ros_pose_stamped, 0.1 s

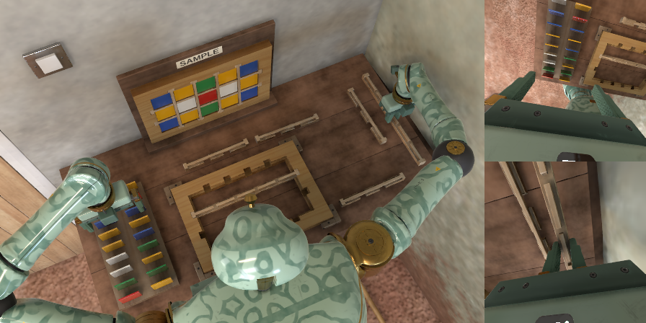R 459 -614 47, 0 0 -100, 0 -100 0, 19. L 379 237 313, 0 0 -100, 0 -100 0, 110. Base. Camera -75 90 1384, 39 -15 -91, -39 -92 -2
right_pose: {position: {x: 0.4586, y: -0.6139, z: 0.0470}, orientation: {x: -1.000, y: -0.001, z: 0.001, w: 0.001}}
right_gripper: {position: 0.0190}
left_pose: {position: {x: 0.3795, y: 0.2370, z: 0.3127}, orientation: {x: 1.000, y: 0.001, z: 0.000, w: 0.000}}
left_gripper: {position: 0.1100}
base: {forward: 0.0000, left: 0.0000, turn_left: 0.000}

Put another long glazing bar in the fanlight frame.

right_pose: {position: {x: 0.4526, y: -0.5842, z: 0.0685}, orientation: {x: -0.999, y: -0.049, z: 0.002, w: 0.001}}
right_gripper: {position: 0.0091}
left_pose: {position: {x: 0.3794, y: 0.2371, z: 0.3127}, orientation: {x: 1.000, y: 0.000, z: 0.000, w: 0.000}}
